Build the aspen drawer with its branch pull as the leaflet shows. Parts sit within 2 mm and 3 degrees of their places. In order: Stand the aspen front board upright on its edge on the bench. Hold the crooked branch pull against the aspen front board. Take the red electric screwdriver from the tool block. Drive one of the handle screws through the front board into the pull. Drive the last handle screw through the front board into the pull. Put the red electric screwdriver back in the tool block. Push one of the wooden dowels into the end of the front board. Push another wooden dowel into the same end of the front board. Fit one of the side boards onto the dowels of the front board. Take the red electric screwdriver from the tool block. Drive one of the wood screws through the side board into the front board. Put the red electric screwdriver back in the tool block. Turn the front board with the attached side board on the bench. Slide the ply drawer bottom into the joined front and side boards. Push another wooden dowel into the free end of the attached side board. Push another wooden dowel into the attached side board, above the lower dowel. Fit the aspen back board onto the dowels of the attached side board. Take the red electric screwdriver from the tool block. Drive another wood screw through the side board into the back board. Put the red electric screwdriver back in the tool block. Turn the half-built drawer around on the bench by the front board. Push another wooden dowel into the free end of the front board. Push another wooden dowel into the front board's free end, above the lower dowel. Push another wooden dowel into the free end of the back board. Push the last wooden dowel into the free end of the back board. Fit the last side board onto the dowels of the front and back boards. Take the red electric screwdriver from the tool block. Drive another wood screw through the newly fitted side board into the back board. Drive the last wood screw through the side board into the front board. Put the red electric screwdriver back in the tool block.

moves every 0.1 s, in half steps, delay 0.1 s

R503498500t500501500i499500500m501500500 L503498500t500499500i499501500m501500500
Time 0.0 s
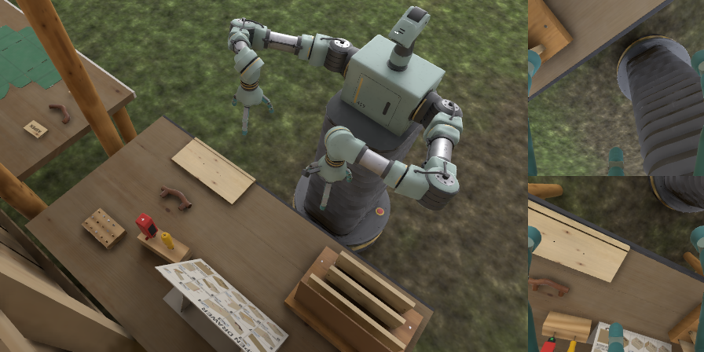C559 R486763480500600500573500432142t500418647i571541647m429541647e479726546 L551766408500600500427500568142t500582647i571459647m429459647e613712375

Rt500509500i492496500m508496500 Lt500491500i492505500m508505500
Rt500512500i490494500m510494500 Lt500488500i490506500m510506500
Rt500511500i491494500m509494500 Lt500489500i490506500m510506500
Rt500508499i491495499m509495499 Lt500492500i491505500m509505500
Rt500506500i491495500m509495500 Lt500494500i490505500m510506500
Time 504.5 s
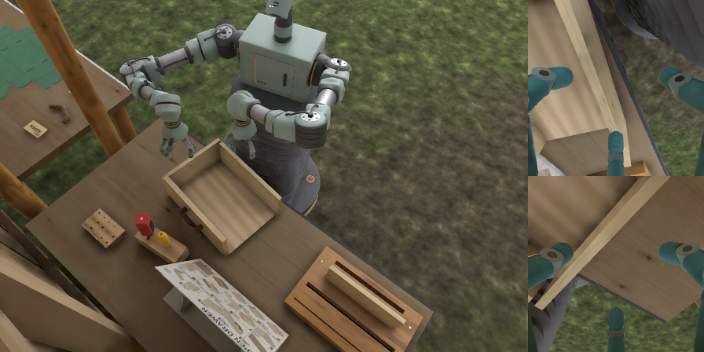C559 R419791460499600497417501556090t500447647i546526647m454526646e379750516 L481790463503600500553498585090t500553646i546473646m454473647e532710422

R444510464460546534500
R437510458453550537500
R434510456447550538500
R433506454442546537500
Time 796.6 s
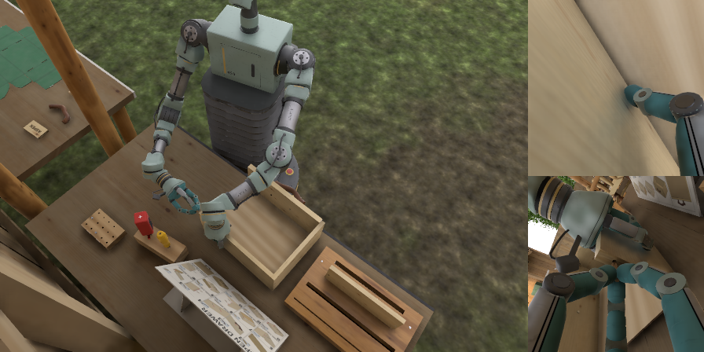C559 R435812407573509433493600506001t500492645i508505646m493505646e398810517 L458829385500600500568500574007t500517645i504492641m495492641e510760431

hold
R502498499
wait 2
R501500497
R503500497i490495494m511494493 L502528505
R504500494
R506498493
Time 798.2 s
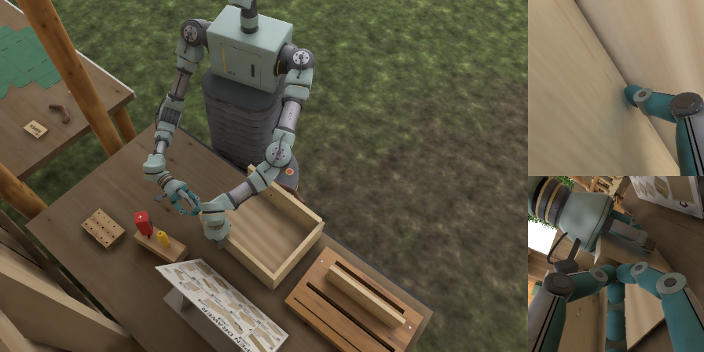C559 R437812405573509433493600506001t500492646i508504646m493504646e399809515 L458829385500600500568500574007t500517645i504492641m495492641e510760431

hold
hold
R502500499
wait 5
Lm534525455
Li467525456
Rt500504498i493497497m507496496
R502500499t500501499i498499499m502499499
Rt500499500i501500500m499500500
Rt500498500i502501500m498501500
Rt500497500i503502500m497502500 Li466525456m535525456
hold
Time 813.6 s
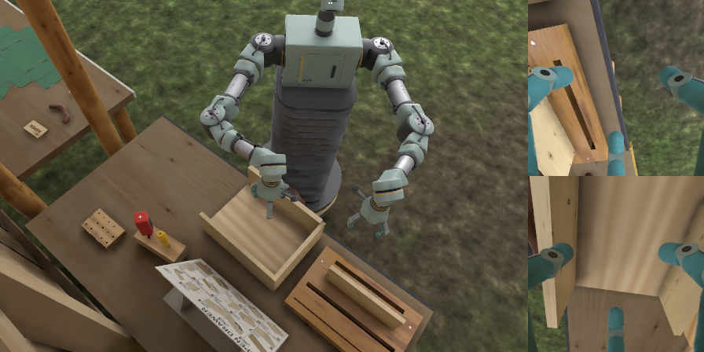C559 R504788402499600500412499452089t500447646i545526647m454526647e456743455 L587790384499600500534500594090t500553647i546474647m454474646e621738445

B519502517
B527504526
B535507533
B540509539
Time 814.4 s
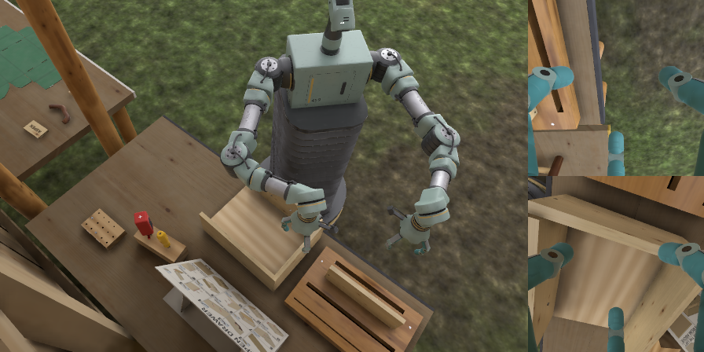C559 R533788370500600500422500438089t500447646i545526647m454526647e477743418 L618790366500600500518500598090t500553647i546474647m454474646e641738434

B549510548
B547510546
B543509542
B538507536
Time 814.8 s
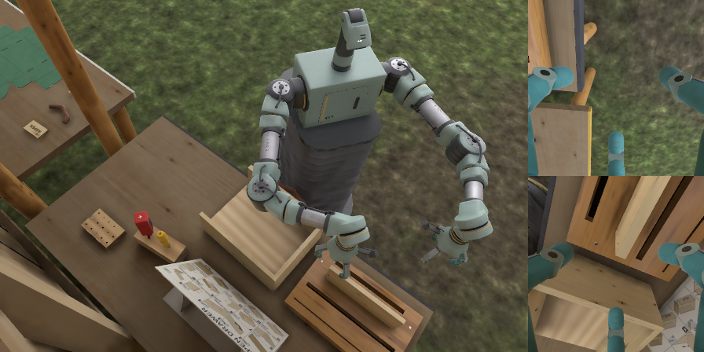C559 R560789349500600500431500428089t500447646i545526647m454526647e498743389 L645791357500600501504499600090t500553647i546474647m454474646e659738427

B531506529
B523504522
B514502514
hold
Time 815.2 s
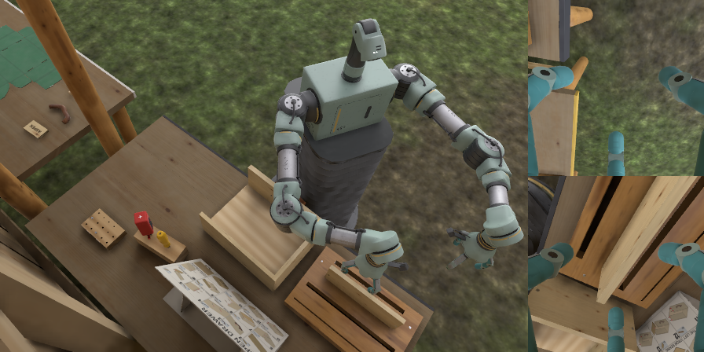C559 R578789339500600500436500423089t500447646i545526647m454526647e514743372 L662791353500600501497499600090t500553647i546474647m454474646e672738424

R496496505
hold
hold
hold
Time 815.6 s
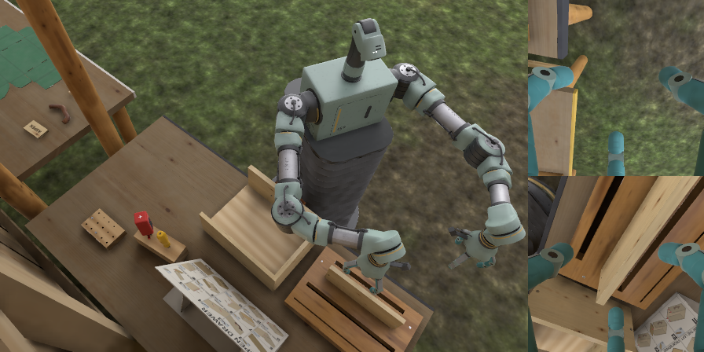C559 R578788340500600499437500423089t500447646i545526647m454526647e516743370 L662790354500600500496500600090t500553647i546474647m454474646e673738424

hold
hold
hold
hold
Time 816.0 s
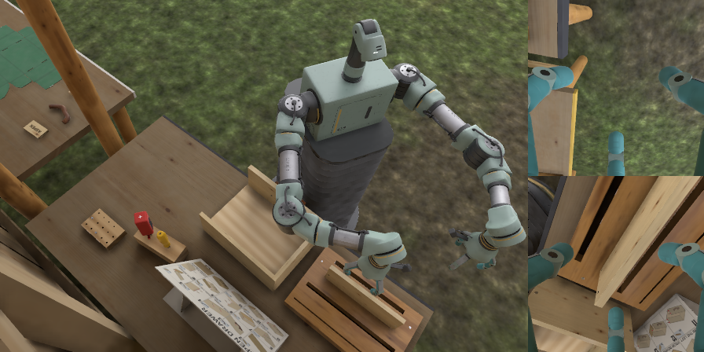C559 R579789339500600500437500423089t500447646i545526647m454526647e517743370 L662791353500600501496499600090t500553647i546474647m454474646e672738423

R502504494
R507512481
R514526463
R519534450
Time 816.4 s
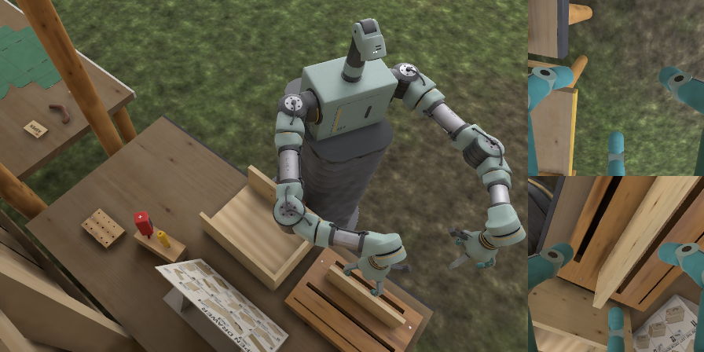C559 R579790338500600500437500423089t500447646i545526647m454526647e517744370 L662790354500600500496500600090t500553647i546474647m454474646e672738424

R519534450
R516530459 L499498504
R510518474
hold
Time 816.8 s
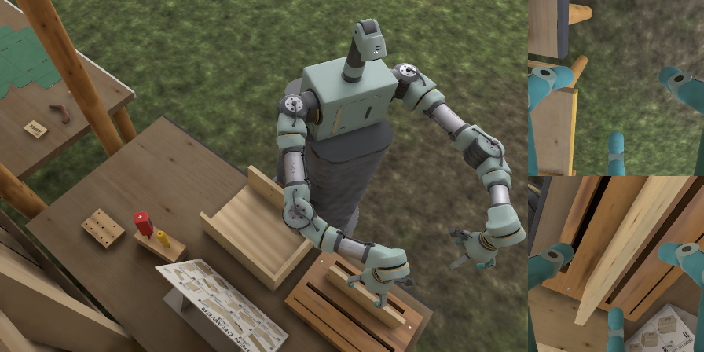C559 R582795330500600500437500423089t500447646i545526647m454526647e524747371 L662791353500600500496500600090t500553647i546474647m454474646e672738423

hold
hold
hold
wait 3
R500496504
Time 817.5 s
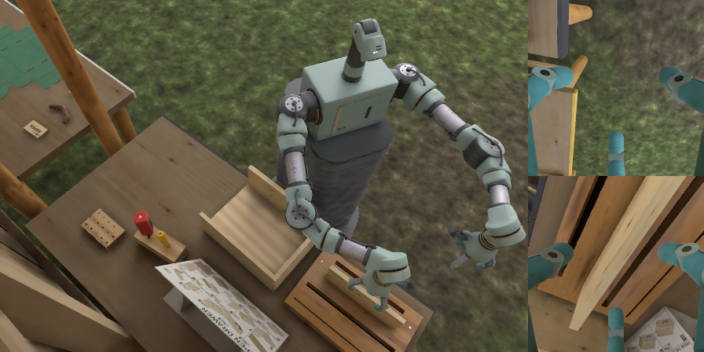C559 R582796329500600500437500423089t500447646i545526647m454526647e526748371 L662791353500600500496500600090t500553647i546474647m454474646e672738423

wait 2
R499510504
R497526501
R497556501
R496580499
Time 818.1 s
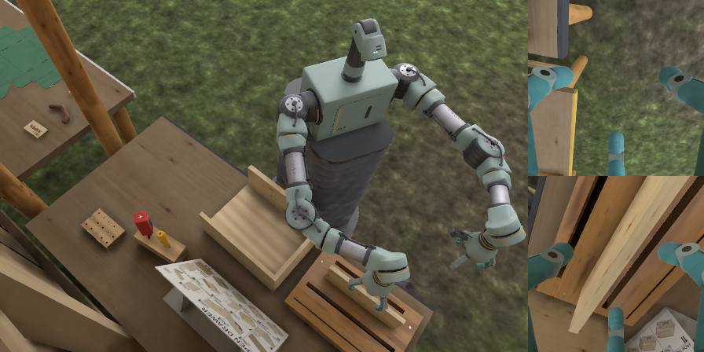C559 R582798329500600500437500423089t500447646i545526647m454526647e526748371 L662791353500600500496500600090t500553647i546474647m454474646e672738423

R497600501
R497608501
R499602504
R499588504
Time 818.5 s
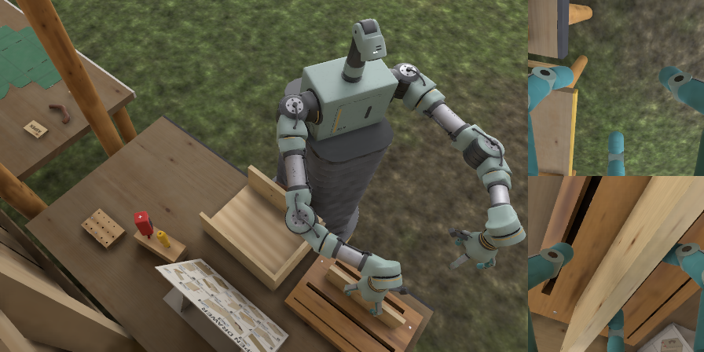C559 R582812328500600500437500423089t500447646i545526647m454526647e527756372 L662791353500600500496500600090t500553647i546474647m454474646e672738423

R500564506
R500544506
R502528507
R502516505500500500500
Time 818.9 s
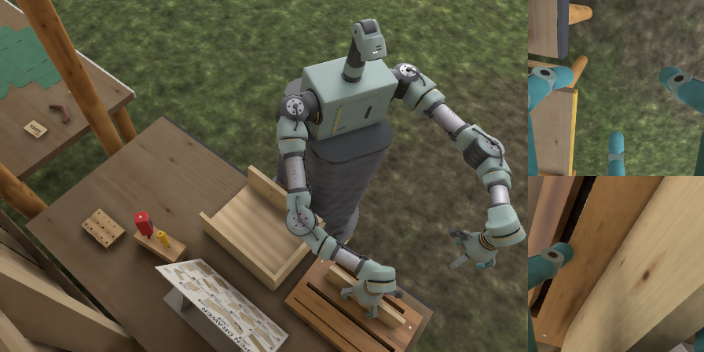C559 R582823328500600500437500423089t500447646i545526647m454526647e528763374 L662791353500600500496500600090t500553647i546474647m454474646e672738423

hold
hold
hold
R499498504
hold
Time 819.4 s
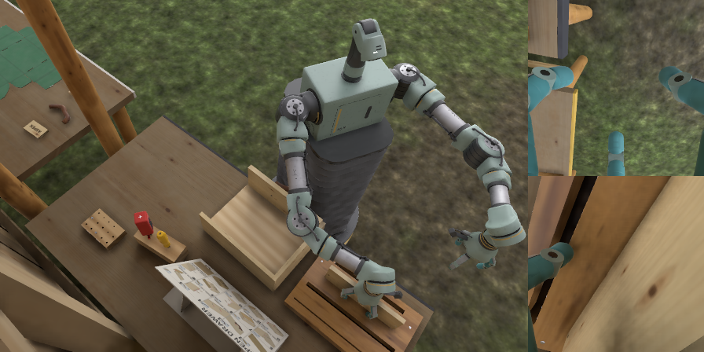C559 R583825329500600500437500423089t500447646i545526647m454526647e528765375 L662791353500600500496500600090t500553647i546474647m454474646e672738423

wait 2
Rt500511500i492495500m508495500
Rt500531501i479488501m520488501
Rt500530501i481489502m519489502
Rt500534495i481489501m519489501
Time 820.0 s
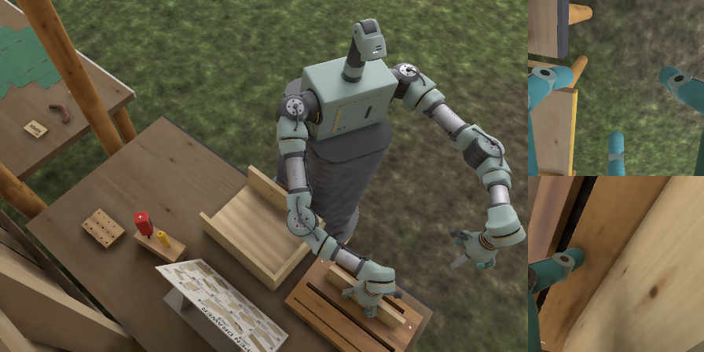C559 R583825329500600500437500423061t500466648i535520648m465520647e528765375 L662791353500600500496500600090t500553647i546474647m454474646e672738423

Rt500535488i482490498m517491499
Rt500531486i480487495m520488496
Rt500529484i479485493m520486494
Rt500533478i482481492m517482493
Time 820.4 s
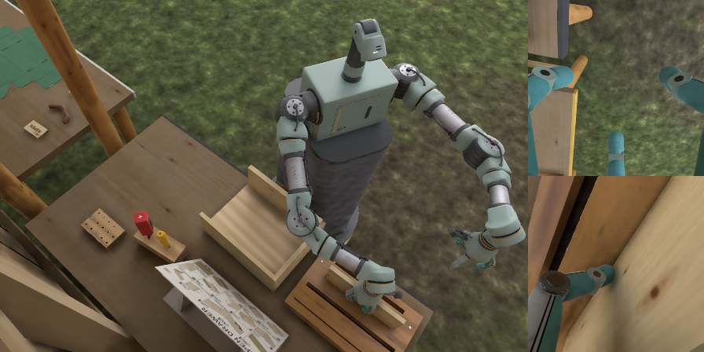C559 R583825329500600500437500423022t500491644i517517649m482517649e528765375 L662791353500600500496500600090t500553647i546474647m454474646e672738423

Ri489481493m510482494
Ri494480495m506482496
Ri496480495m504481496
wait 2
R497494501
R497488501
R497480501
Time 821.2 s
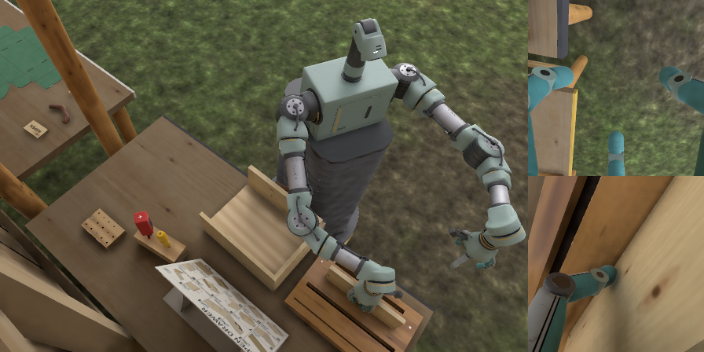C559 R583825329500600501437501423019t500493645i514518649m485518649e528765375 L662791353500600500496500600090t500553647i546474647m454474646e672738423

R496468500
R497454501
R497442501e507478494
R497428501
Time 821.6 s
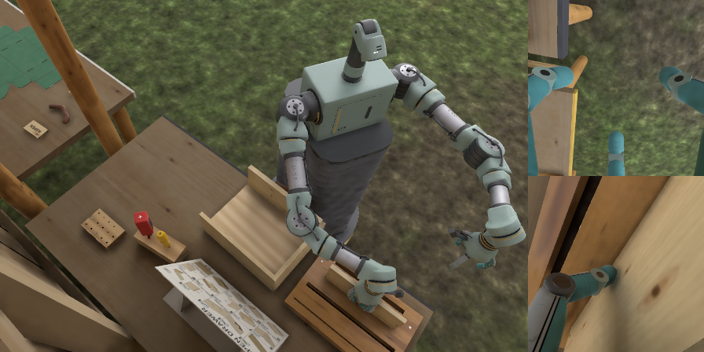C559 R583822329500600501437501423019t500493645i514518649m485518650e528763374 L662791353500600501496499600090t500553647i546474647m454474646e672738423

R495418502
R486406503
R474398507
R455386513
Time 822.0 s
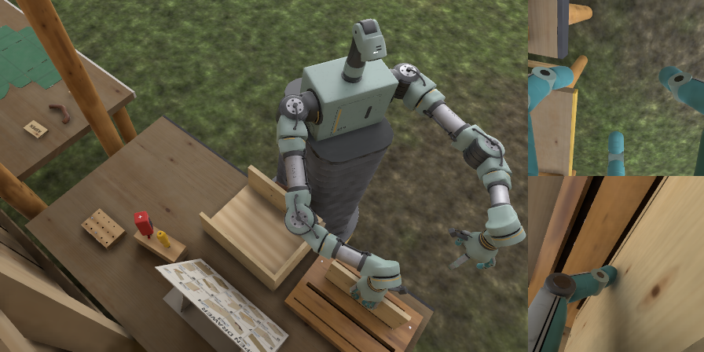C559 R582810329500600500437500423019t500493645i514518649m485518650e527759373 L662791353500600501496499600090t500553647i546474647m454474646e672738423

R439378520
R426376521
R423380522
R433398519
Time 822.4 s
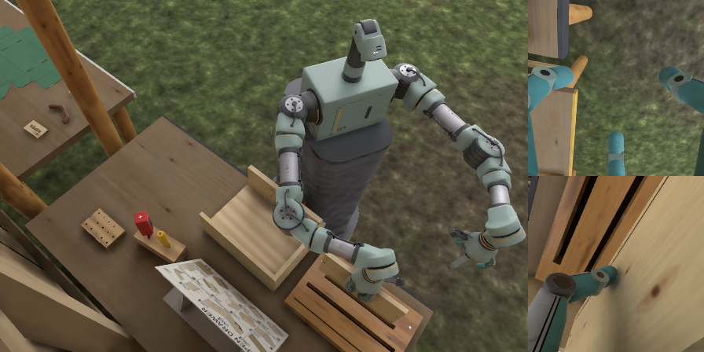C559 R573794331500600500437500423019t500493645i514518649m485518650e517748371 L662791353500600500496499600090t500553647i546474647m454474646e672738423

R449420517
R468450511
R484472509
hold
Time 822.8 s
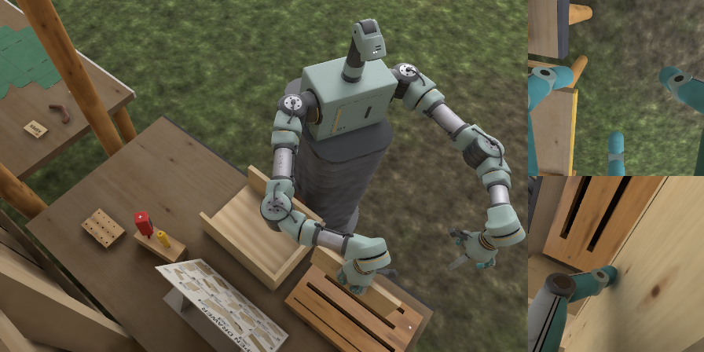C559 R566782333500600500437500423019t500493645i514518649m485518650e508739371 L662791353500600500496500600090t500553647i546474647m454474646e672738423

hold
hold
hold
B498499495
B492495482
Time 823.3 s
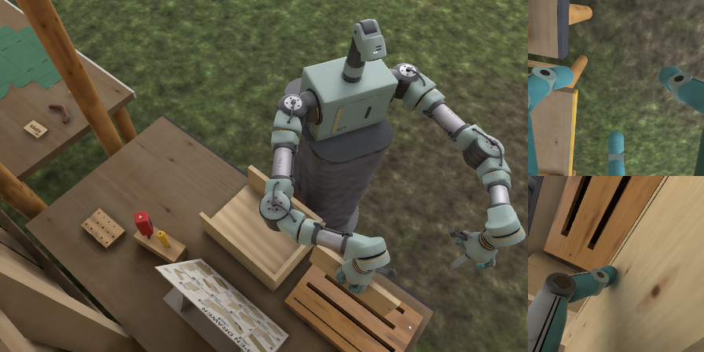C559 R565782333500600500437500423019t500493645i514518649m485518650e507738371 L662791353500600501496499600090t500553647i546474647m454474646e672738423

B484491464
B476487447
B471484437
B470483435
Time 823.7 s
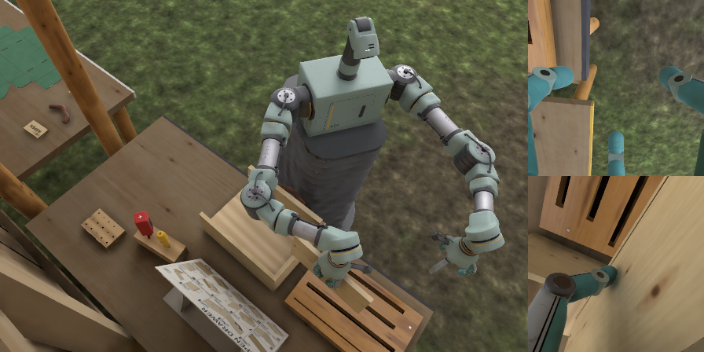C559 R543782339499600500429500430019t500493645i514518649m485518650e493738381 L642791349499600501507499600090t500553647i546474647m454474646e662738419

B473485441
B479489454
B488494473
B494497486
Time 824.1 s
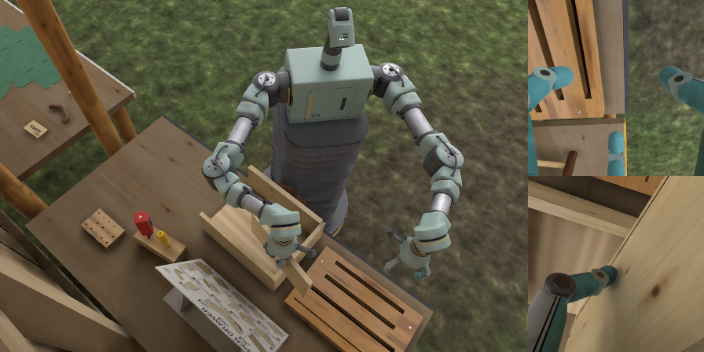C559 R510782354501600500419500442019t500493645i514518649m485518650e467738403 L609790348501600500522500598090t500553647i546474647m454474646e639738413

B494494482
B488487464
B481481446
B476478436
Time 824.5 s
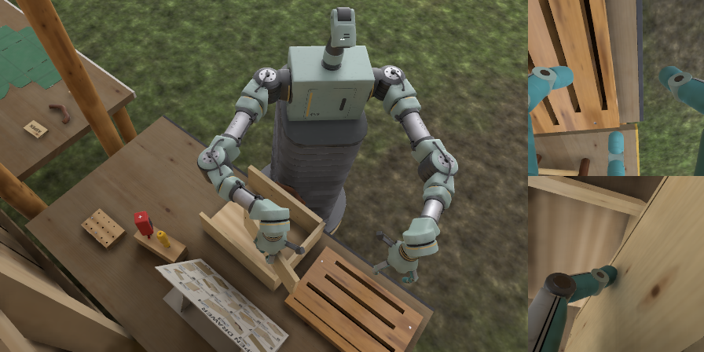C559 R500782358499600501415499447019t500493645i514518649m485518650e458738411 L598792346499600501529499596090t500553647i546474647m454474646e630739411

B475477434
B477479441
B483484454
B490491473
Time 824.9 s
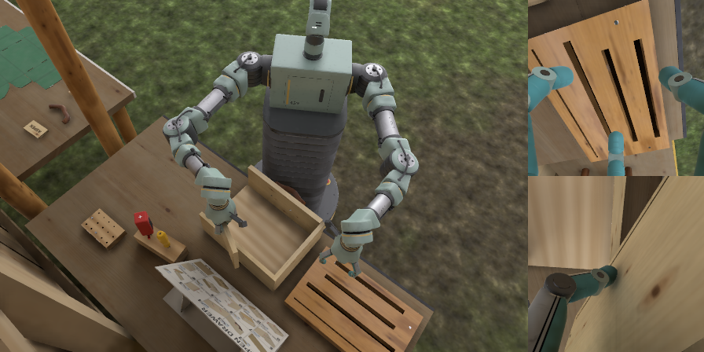C559 R462782381501600499407500463019t500493645i514518649m485518650e433738439 L557790352501600500545500589090t500553647i546474647m454474646e604738408

hold
hold
R502496500
hold
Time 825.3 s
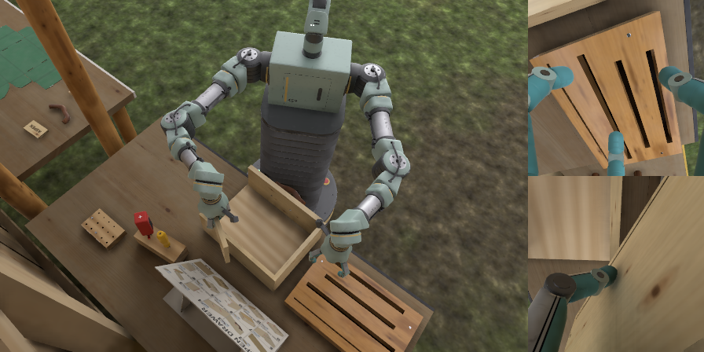C559 R459782384500600500406500466019t500493645i514518649m485518650e429738446 L553791352500600501548499588090t500553647i546474647m454474646e596739408

hold
hold
hold
hold
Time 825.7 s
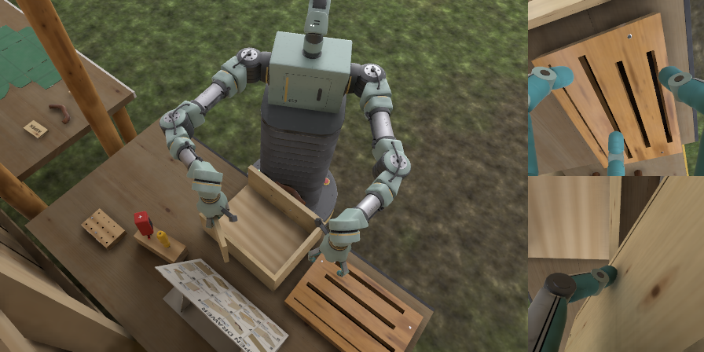C559 R458782385500600500406500466019t500493645i514518649m485518650e428738447 L552790353500600500548500588090t500553647i546474647m454474646e597738408

hold
R501494504500492500500 L497500507500492500500
R495492509500480500500 L490500512500480500500
R490492514500462500500 L481502519500464500500
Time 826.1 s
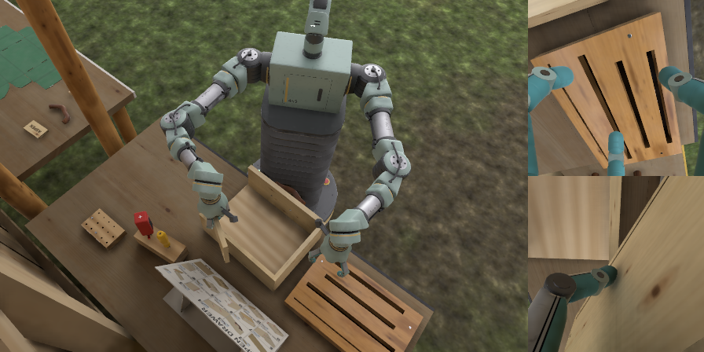C559 R459782384500600500407500464019t500493645i514518649m485518650e428738446 L552791352500600501546499589090t500553647i546474647m454474646e597738408

R485490519502446500500 L471506523500448500500
R483490521502434500500 L464510526500434500500
R481490521502426500500 L458512529500426500500
R481490521502422500500 L457512532498424500500
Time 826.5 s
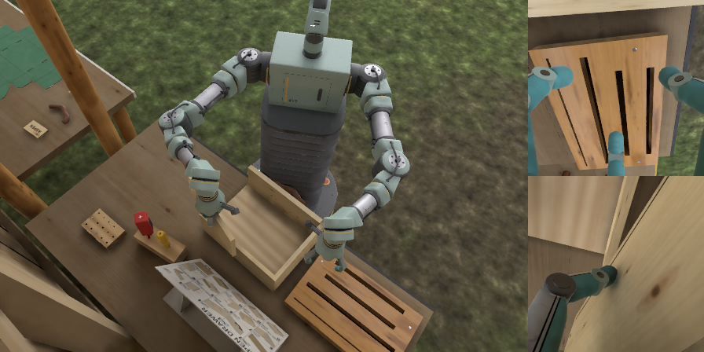C559 R456781387500600501419501441019t500493645i514518649m485518650e427739448 L548792355500600501522499598090t500553647i546474647m454474646e596738408

R482490523504420499500 L457512532498422500500
R484490523504420499500 L457512532498422500500
R486488523504420499500e491498510 L459512531500422500500
R488488524502420500500e489490508 L459514531500422502500
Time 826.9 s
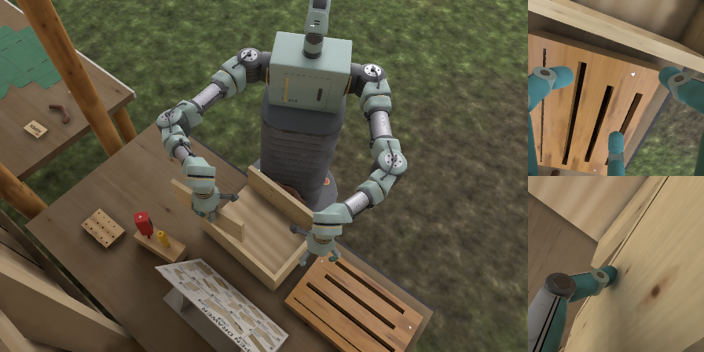C559 R453780390500600502449502414019t500493645i514518649m485518650e425741450 L541794359500600500482500598090t500553647i546474647m454474646e594737408

R490488524502420500500e489484508 L457514532500422502500
R494490525502420500500e491492508 L458514529500422502500
R496488525504420499500e493488505 L460510529500426500500
R496488523504420499500e493490507 L468506524500438500500
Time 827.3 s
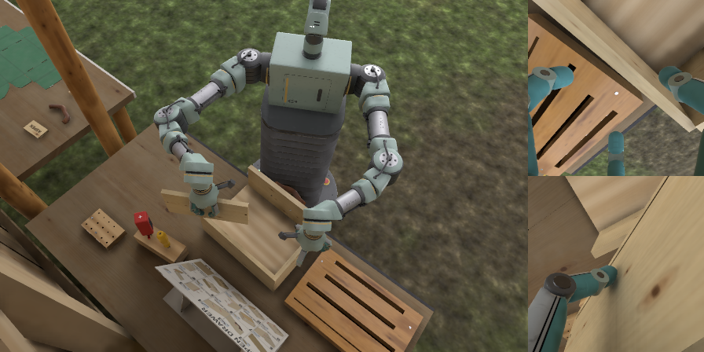C559 R451780393499600504488504401019t500493645i514518649m485518650e422739452 L534797364500600500445500584090t500553647i546474647m454474646e591736408

R496490525504420499500e491490508 L475506521500454500500
R498490525504420499500e493492505 L486504513500470500500
R500490526504420499500
R502490526504420499500e495490507 Le488504500
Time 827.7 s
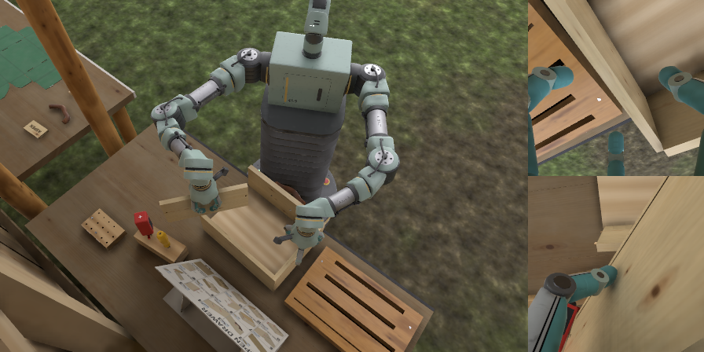C559 R451779396498600505529505405019t500493645i514518649m485518650e420737454 L530798366500600500426500568090t500553647i546474647m454474646e588734408

R504490526504420499500e495488505 L503498504
R504490526506420501500e495484507 Le490502500
R505490528506418501500e493484509
R503492528506420501500e495488507
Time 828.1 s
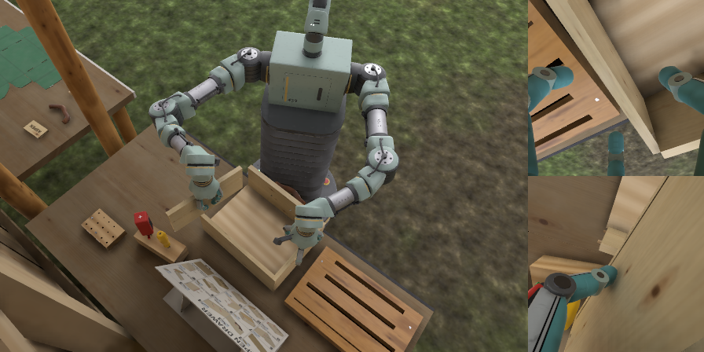C559 R451778400496600506565507425019t500493645i514518649m485518650e419736455 L530798366500600500425500566090t500553647i546474647m454474646e588734408

R503492528506420499500e493490507
R501492528506420499500e493492509 Le494506499
R501494530506420499500e491494510
R499498531506420501500e491498510
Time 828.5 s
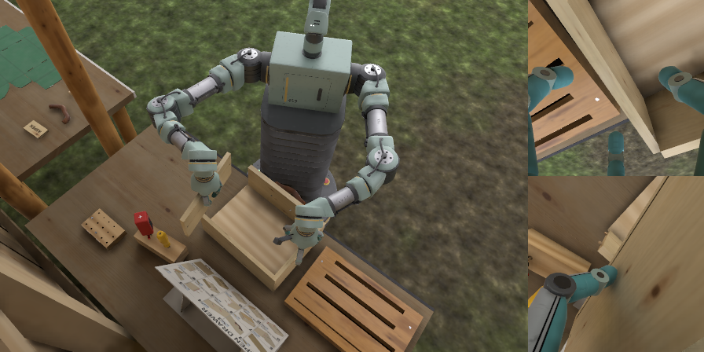C559 R450777404493600507590509458019t500493645i514518649m485518650e417733457 L530798366500600500425500566090t500553647i546474647m454474646e588734408

R499498531508420501500e493494509
R497496531508420501500e492492512
R495500531508420501500e490492514
R491502532508420501500e487502517
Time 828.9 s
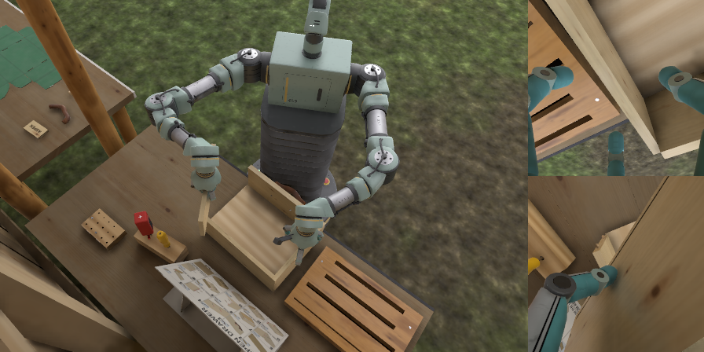C559 R450778408490599507599510498019t500493645i514518649m485518650e415732460 L530799366500600500425500566090t500553647i546474647m454474646e588734408

R489504532508420501500e485500519
R487508533508420499500e485508519
R485510533510420498500e483512521
R483512533510420498500e482516523
